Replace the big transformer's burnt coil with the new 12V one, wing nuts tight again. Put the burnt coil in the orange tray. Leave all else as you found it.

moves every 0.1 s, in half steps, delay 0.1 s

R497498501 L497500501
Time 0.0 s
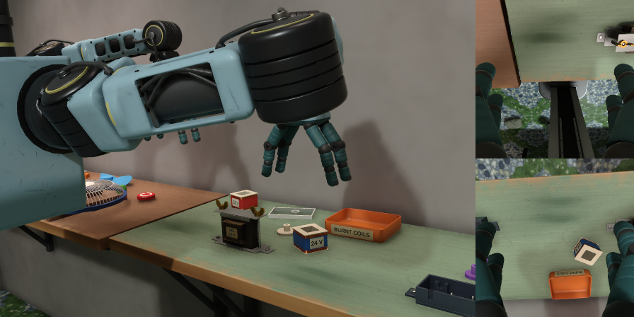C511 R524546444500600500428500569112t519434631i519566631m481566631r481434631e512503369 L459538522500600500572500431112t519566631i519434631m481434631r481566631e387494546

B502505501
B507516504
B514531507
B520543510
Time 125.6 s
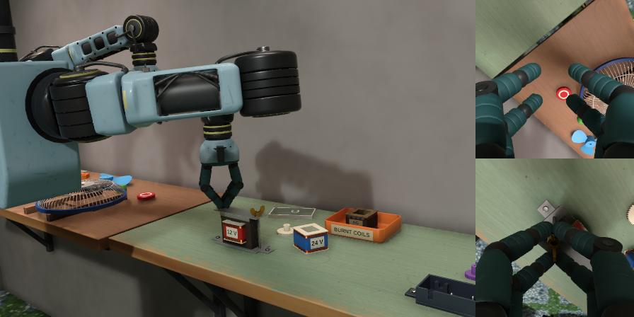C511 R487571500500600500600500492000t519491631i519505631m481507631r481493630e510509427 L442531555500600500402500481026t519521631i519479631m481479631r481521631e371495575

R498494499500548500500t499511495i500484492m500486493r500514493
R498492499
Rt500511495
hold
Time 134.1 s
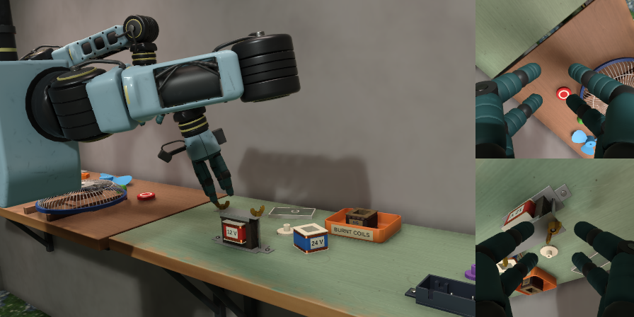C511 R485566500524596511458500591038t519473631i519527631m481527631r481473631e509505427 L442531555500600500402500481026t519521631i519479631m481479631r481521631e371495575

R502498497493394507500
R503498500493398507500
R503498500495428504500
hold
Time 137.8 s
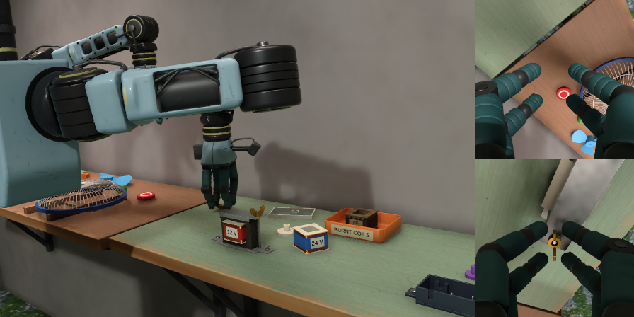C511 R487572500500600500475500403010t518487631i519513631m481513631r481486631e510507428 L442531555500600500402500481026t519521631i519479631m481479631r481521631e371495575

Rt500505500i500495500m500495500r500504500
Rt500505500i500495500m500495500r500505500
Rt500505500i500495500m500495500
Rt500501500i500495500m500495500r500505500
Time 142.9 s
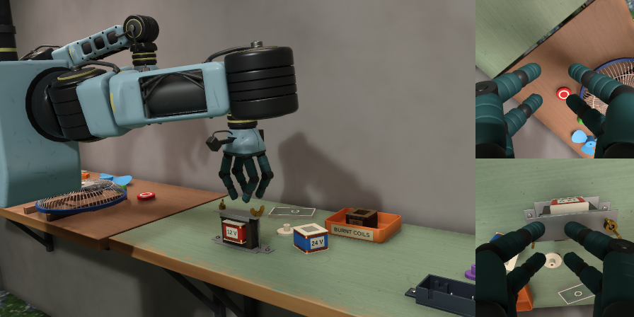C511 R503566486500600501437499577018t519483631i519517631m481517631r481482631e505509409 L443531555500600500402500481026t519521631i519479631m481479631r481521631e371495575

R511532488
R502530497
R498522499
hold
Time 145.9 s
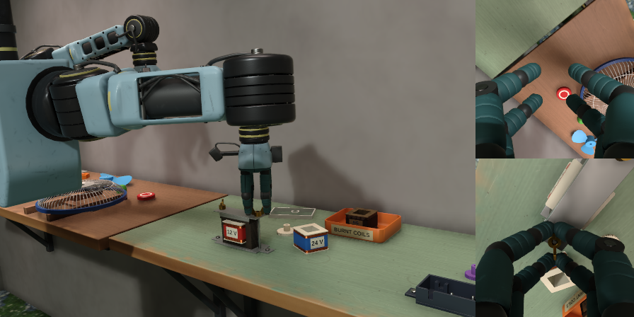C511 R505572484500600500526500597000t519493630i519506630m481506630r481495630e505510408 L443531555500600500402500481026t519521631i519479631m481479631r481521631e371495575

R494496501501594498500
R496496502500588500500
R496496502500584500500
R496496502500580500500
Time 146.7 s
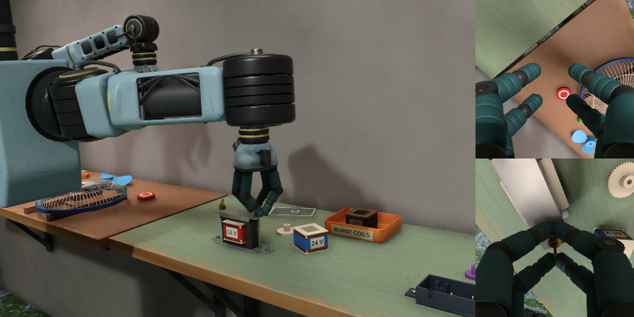C511 R505572484500600500594500534000t519493630i519505630m481506630r481495630e505510408 L443531555500600500402500481026t519521631i519479631m481479631r481521631e371495575

R498496503501554498500
R498496503500538500500r500530477e500494503
hold
hold
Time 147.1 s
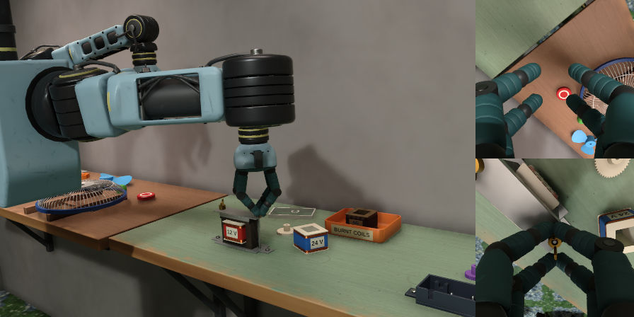C511 R505572484500600500599500510000t519493630i519505630m481506630r481496630e505510408 L443531555500600500402500481026t519521631i519479631m481479631r481521631e371495575

hold
R497498500500500500500
hold
hold
hold
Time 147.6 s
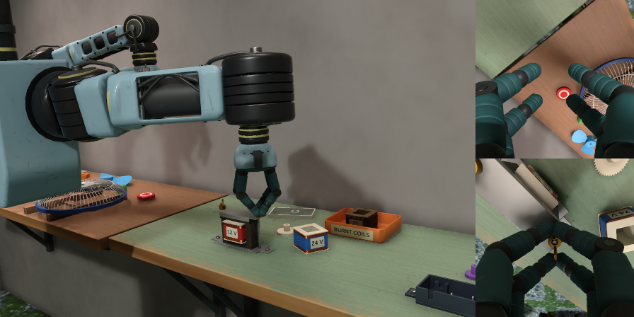C511 R505572484500600500599500510000t519493630i519505630m481506630r481496630e505510408 L443531555500600500402500481026t519521631i519479631m481479631r481521631e371495575

hold
R497500500t499522487i500471479m500471480r500526482
Rt500510496i500487493m500487493r500512494
Rt500499500i500501500m500501500r500499500
R497496500t500497500i500503500m500503500r500497500
R497482500t500495500i500504500m500504500r500495500
R498464499t499485500i500516500m500514500r500484500
R499432487t499477500i500524500m500524499r500476500
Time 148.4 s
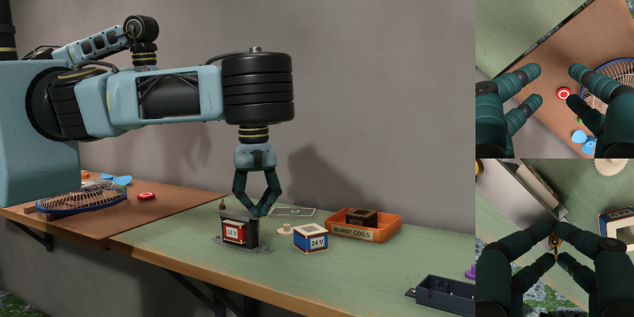C511 R505571484500600500600500510004t520489631i519509631m481511631r481492630e505510407 L443531555500600500402500481026t519521631i519479631m481479631r481521631e371495575

R500408468t499483500i500520500m500519500r500480501
R504398439
R508406415m500503500
R512434396
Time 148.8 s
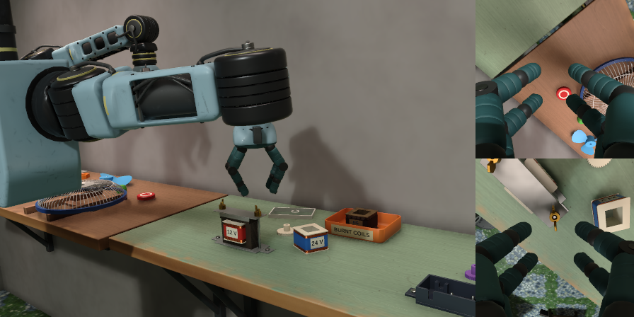C511 R506556478500600501600500510044t518469631i519529631m481530631r481471631e501509399 L442531555500600500402500481026t519521631i519479631m481479631r481521631e371495575

R513460392
R510482409r500499500
R505494435
R501498464
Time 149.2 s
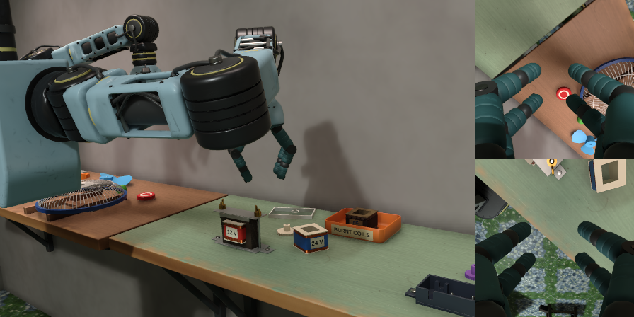C511 R508549461500600501600500510045t518469631i519530631m481530631r481470631e492513387 L443531555500600500402500481026t519521631i519479631m481479631r481521631e371495575

hold
hold
hold
hold
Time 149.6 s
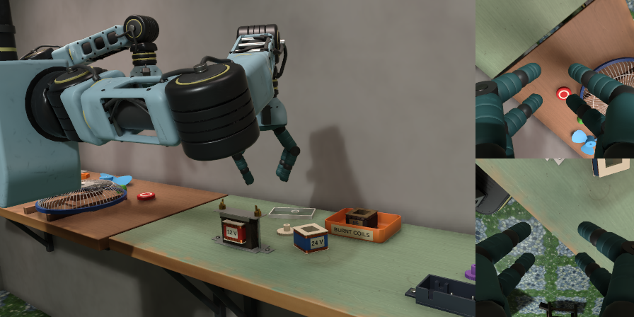C511 R509549458500600500600500510045t518469631i519530631m481530631r481470631e491514386 L443531555500600500402500481026t519521631i519479631m481479631r481521631e371495575

hold
hold
hold
hold
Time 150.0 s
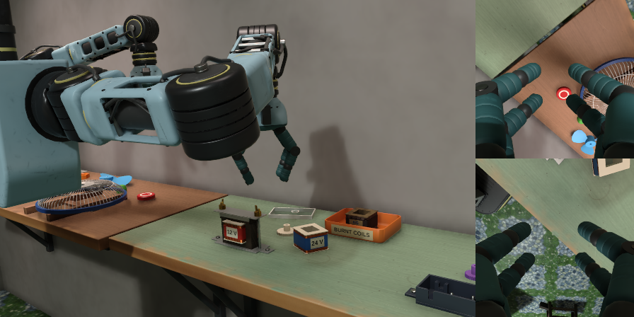C511 R509549458500600500600500510045t518469631i519530631m481530631r481470631e491514386 L443531555500600500402500481026t519521631i519479631m481479631r481521631e371495575

hold
hold
hold
hold
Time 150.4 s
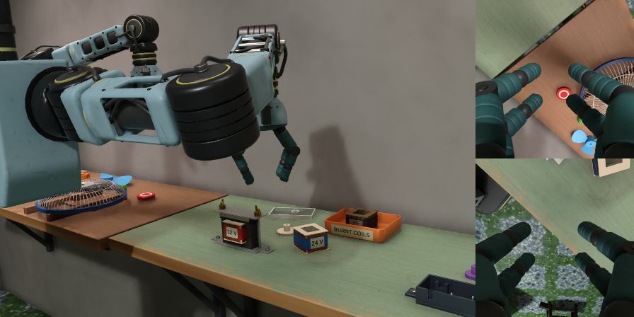C511 R509549458500600500600500510045t518469631i519530631m481530631r481470631e491514386 L443531555500600500402500481026t519521631i519479631m481479631r481521631e371495575

done
